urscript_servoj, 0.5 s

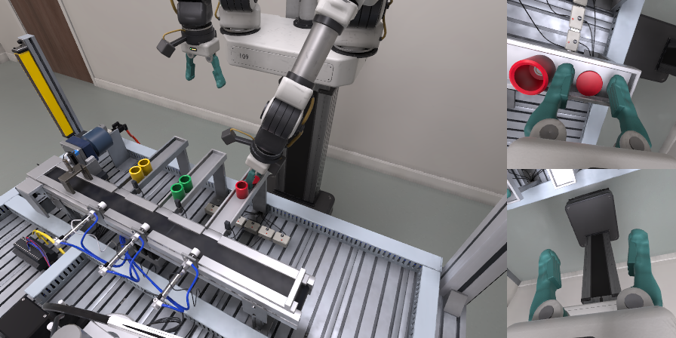R joints -15 10 1 119 0 52 16, 394 -82 1144, 0 0 -100, 0 -100 0, 72. L joints 13 50 20 100 9 32 -98, 479 87 973, 0 -34 -94, -100 0 0, 35. Torso joints 796. Camera 907 331 1468, -63 -36 -69, -47 88 -3
servoj([-0.2694, 0.1681, 0.0153, 2.0744, -0.0034, 0.8994, 0.2866]) # right
rq_move(0) # right
servoj([0.2198, 0.8672, 0.3423, 1.7500, 0.1628, 0.5579, -1.7053]) # left
rq_move(130) # left
set_torso([0.796])

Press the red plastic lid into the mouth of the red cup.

servoj([0.2203, 0.8697, 0.3425, 1.7498, 0.1628, 0.5565, -1.7060]) # left
rq_move(198) # left
